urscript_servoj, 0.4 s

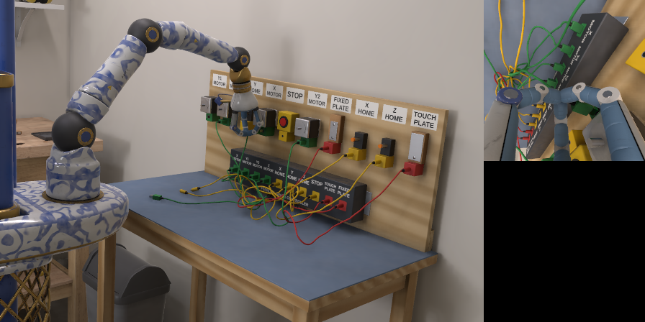R joints -7 35 -15 73 10 59 -3, 661 -26 215, 25 -2 -97, 96 -9 25, 1, tips 0 -12 133, 6 -2 134, -7 -1 133. Torso joints 577. Base. Camera -685 -1463 582, 66 72 -23, 74 -66 7
servoj([-0.1254, 0.6039, -0.2644, 1.2695, 0.1682, 1.0369, -0.0473])
rq_move(253)
set_thumb([0.000, -0.012, 0.133])
set_index([0.006, -0.002, 0.134])
set_middle([-0.007, -0.001, 0.133])
set_torso([0.577])
set_base([0.000, 0.000, 0.0000])

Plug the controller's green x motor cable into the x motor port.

servoj([-0.1165, 0.6237, -0.2618, 1.2415, 0.1725, 1.0430, -0.0508])
rq_move(255)
set_thumb([0.000, -0.006, 0.128])
set_index([-0.008, -0.004, 0.124])
set_middle([0.006, -0.004, 0.125])
